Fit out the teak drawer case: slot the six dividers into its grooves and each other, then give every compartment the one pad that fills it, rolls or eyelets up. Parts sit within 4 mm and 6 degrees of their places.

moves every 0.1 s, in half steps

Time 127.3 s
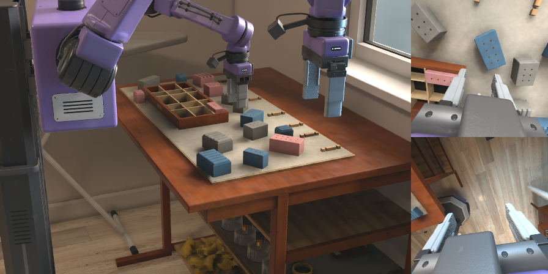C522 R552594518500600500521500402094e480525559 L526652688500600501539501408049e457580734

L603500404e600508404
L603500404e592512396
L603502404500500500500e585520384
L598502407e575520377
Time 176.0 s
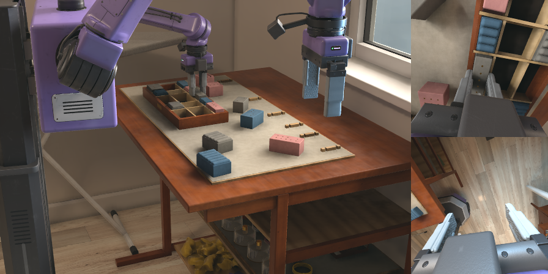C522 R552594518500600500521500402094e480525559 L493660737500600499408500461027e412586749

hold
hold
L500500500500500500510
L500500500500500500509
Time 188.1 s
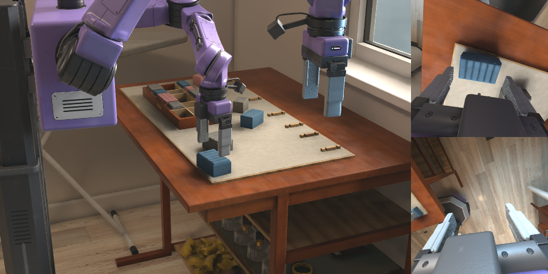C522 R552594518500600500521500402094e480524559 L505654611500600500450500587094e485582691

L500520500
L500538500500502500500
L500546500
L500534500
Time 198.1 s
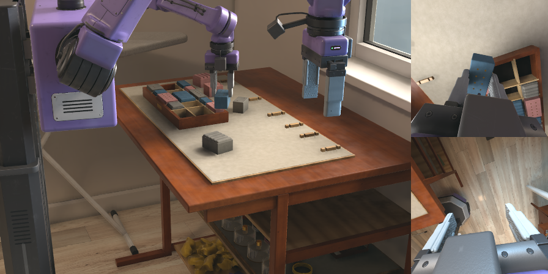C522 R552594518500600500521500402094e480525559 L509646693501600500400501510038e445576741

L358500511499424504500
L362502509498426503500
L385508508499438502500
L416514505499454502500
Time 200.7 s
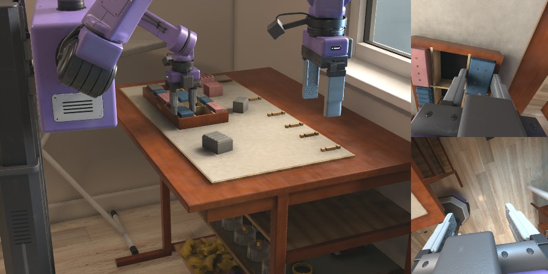C522 R552594518500600500521500402094e480525559 L483660695500600500408500461047e422583748

L498466499
L509454480500516500500
L526460445500542500500
L542476415500566500500
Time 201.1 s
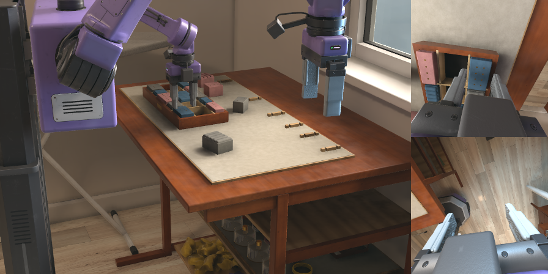C522 R552594518500600500521500402094e480525559 L484654692500600500405500470047e425581748

L552488397500578500500e624472464
L553496396500580500539e625482453
L551500394500580500500e622492443
L550500396498580499500e612498437
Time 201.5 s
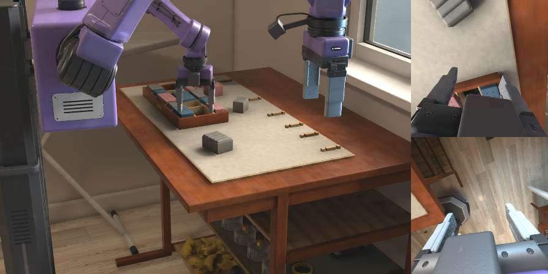C522 R552594518500600500521500402094e480525559 L494652674500600501402499517086e447576740

L551500394498582499500e604502431
L551500394498582499500e595510427
L551500394498582499500e587512419
L545504407498572499500e571520430
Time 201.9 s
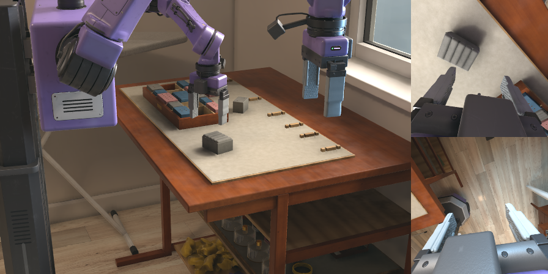C522 R552594518500600500521500402094e480524559 L503652655499600501422499563086e465577727

L536510427498554499500
L522512454498534499500
hold
L505504493
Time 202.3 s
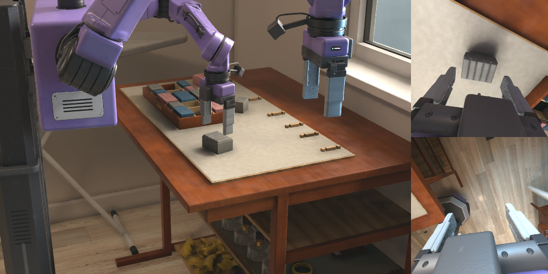C522 R552594518500600500521500402094e480524559 L508654645500600501441499581086e473580719

hold
hold
hold
L499520502
L499538502
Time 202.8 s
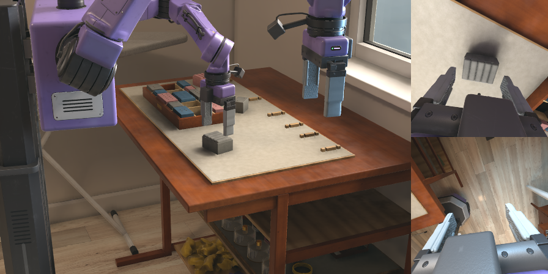C522 R552594518500600500521500402094e480524559 L508656645500600500441500581086e473580719

L499544502
L502532501
L500518500
L500508500
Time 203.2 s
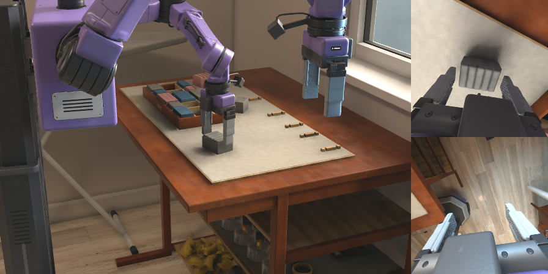C522 R552594518500600500521500402094e480524559 L508661645500600500441500581086e473583718

hold
L500500500500500500476
hold
hold
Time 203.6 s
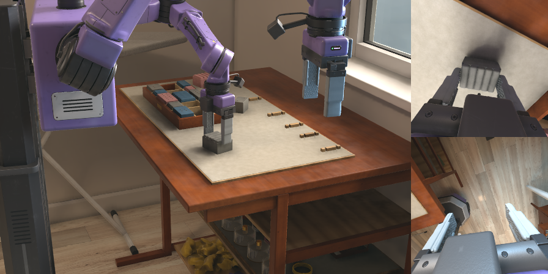C522 R552594518500600500521500402094e480524559 L508661645500600500441500581068e473583718

hold
hold
L500500500500500500491
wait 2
L500482500e497496505
L499462504e492486512
Re498504499 L495436528500504500500e475472529
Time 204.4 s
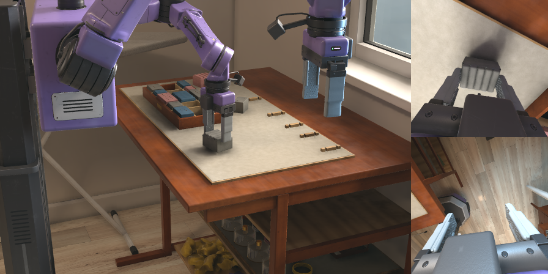C522 R552594518500600500521500402094e480524559 L508659645500600500441500581067e473583719

L487426557500508500500e457462548
L479436590500512500500e433472573
L475454609500512500500e418488580
L472476624502514501500e403500584
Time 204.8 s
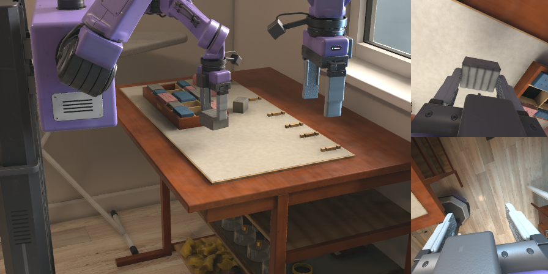C522 R552594518500600500521500402094e480524559 L505647658501600499446501584067e463578730

L473490627502514501500e396508576
L473496627502514501500e393514567
L471498626502514501500e389516559
L471500626502516501500e391520549
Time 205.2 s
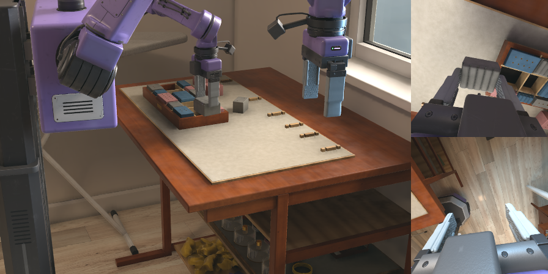C522 R552594518500600500521500402094e480525559 L500646680501600500453501588067e444580742

L472502622502516501500
L478510599502512501500
L485516567502508501500
L492514533
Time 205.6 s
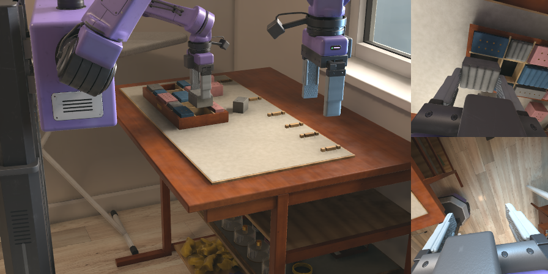C522 R552594518500600500521500402094e480525559 L496647699500600500460500592067e428583747

hold
hold
hold
hold
L500514500
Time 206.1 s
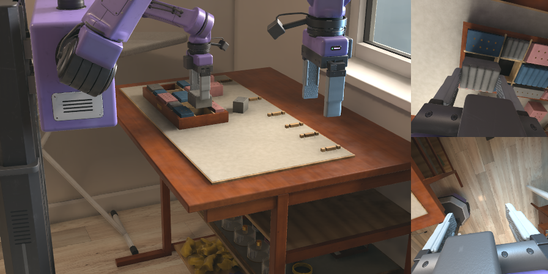C522 R552594518500600500521500402094e480525559 L495648700500600500461500592067e427583748

L500528500
L500538500499500502500
L500538500
L500538500
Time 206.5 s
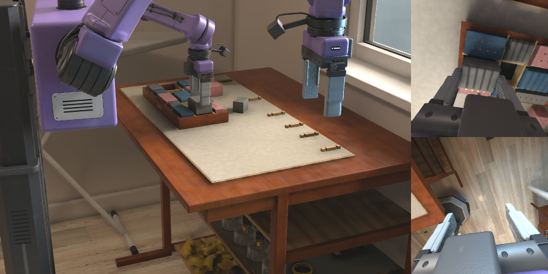C522 R552594518500600500521500402094e480525559 L495654700499600500461500592067e428584747

L500540500
L500532500
L500522500
L500508500
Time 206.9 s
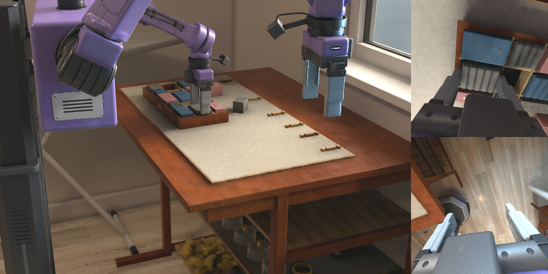C522 R552594518500600500521500402094e480525559 L495660700499600500461500592067e429586747

hold
hold
L500500500500500500510
L500500500500500500509
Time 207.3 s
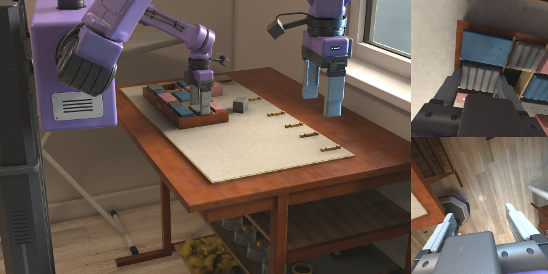C522 R552594518500600500521500402094e480525559 L495660700499600500461500592068e429586747

hold
hold
L500490500
L499472502
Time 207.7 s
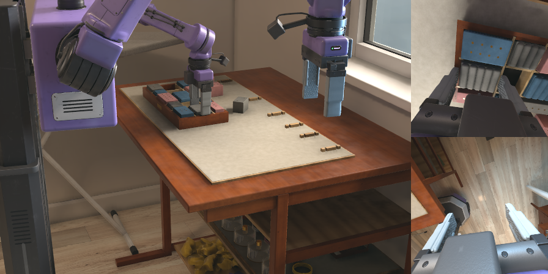C522 R552594518500600500521500402094e480525559 L495659700499600500461500592076e429586747

L505458525
L512458564500498500500
L519468606
L522484630500498500500
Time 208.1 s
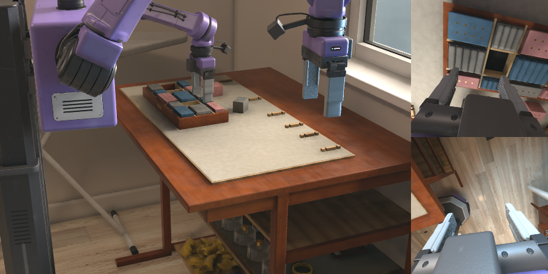C522 R552594518500600500521500402094e480525559 L498652712499600500460500592076e424584748

L524494638501498498486
L524500641e481508504
L525500639501498498500e489506502
L524500641e502506501
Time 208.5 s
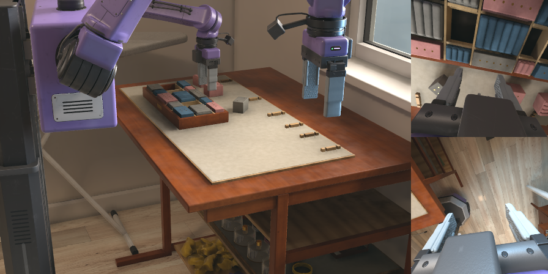C522 R552594518500600500521500402094e480525559 L502652737500600499459501591062e420585749

L524500638e513502499
L524500638503498499500e526500498
L521504617e528500498
L516510586e526502498
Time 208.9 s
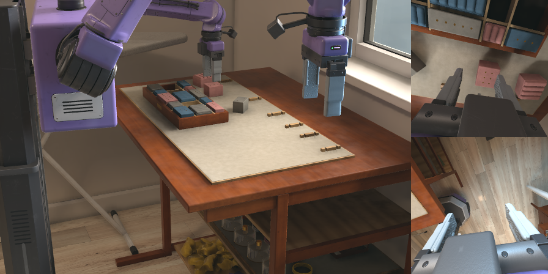C522 R552594518500600500521500402094e480525559 L506652760500600500458500591062e423585748

L509514550e520504499
L506508523e508504498
hold
hold
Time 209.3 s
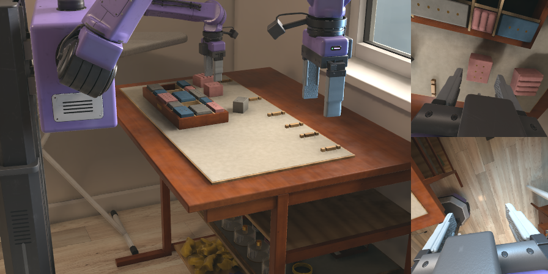C522 R552594518500600500521500402094e480525559 L506654765500600500458500591062e425586748

hold
L501520498
L501536498
L498542499
L500530500
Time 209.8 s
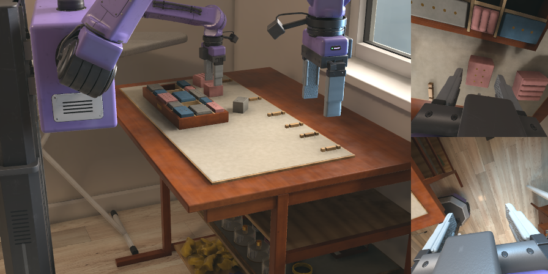C522 R552594518500600500521500402094e480525559 L507659765500600500458500591062e426586748

L500518500
hold
hold
L500498500500500500476
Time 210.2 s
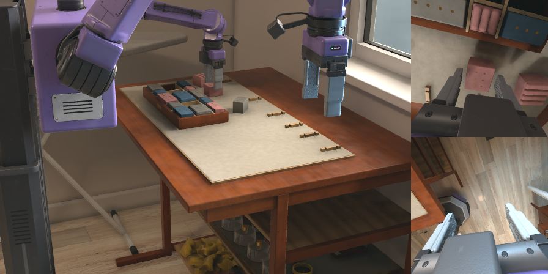C522 R552594518500600500521500402094e480525559 L507661765500600500458500591062e426587748

hold
hold
hold
hold
hold
